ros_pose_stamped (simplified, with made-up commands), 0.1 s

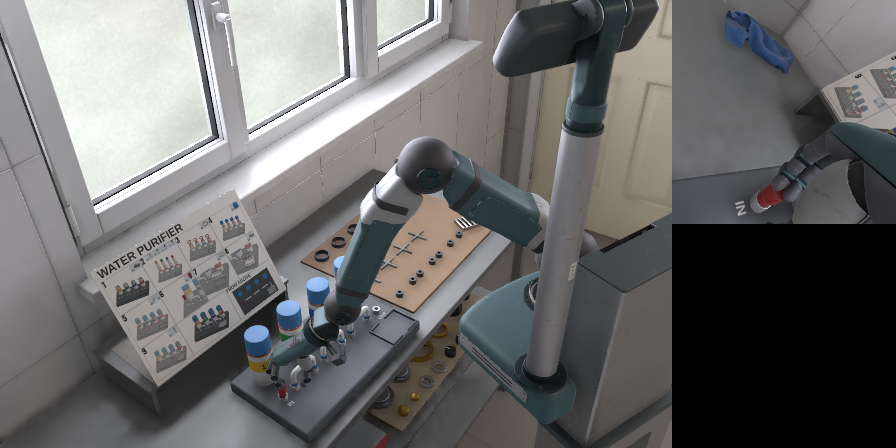R 334 478 88, 2 3 -100, 52 85 4, 33, tips 15 23 125, 21 71 126, 4 71 126. Base. Camera -571 822 1166, 72 -39 -57, -51 -86 -6
pose: {position: {x: 0.3337, y: 0.4778, z: 0.0876}, orientation: {x: 0.269, y: 0.963, z: 0.019, w: 0.007}}
gripper: {position: 0.0329}
thumb: {thumb_x: 0.0146, thumb_y: 0.0229, thumb_z: 0.1248}
index: {index_x: 0.0208, index_y: 0.0706, index_z: 0.1265}
middle: {middle_x: 0.0042, middle_y: 0.0709, middle_z: 0.1264}
base: {forward: 0.0000, left: 0.0000, turn_left: 0.000}

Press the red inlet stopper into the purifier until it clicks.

pose: {position: {x: 0.3382, y: 0.4686, z: 0.0974}, orientation: {x: 0.277, y: 0.961, z: 0.001, w: 0.001}}
gripper: {position: 0.0354}
thumb: {thumb_x: 0.0148, thumb_y: 0.0229, thumb_z: 0.1248}
index: {index_x: 0.0203, index_y: 0.0726, index_z: 0.1269}
middle: {middle_x: 0.0050, middle_y: 0.0730, middle_z: 0.1282}
base: {forward: 0.0001, left: 0.0000, turn_left: 0.000}
